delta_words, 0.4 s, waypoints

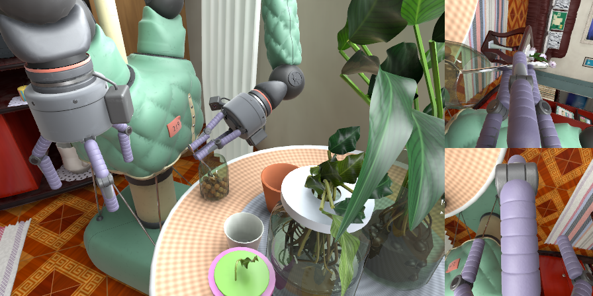R -174 259 309, 0 100 0, -43 0 -90, 102. L -58 327 481, -77 36 -53, 1 -82 -57, 14. Camera 451, -2 55 83, 100 3 0

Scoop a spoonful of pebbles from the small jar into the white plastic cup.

R right 0 L left 12 near 8 tipaway 10 tipright 14 close 14
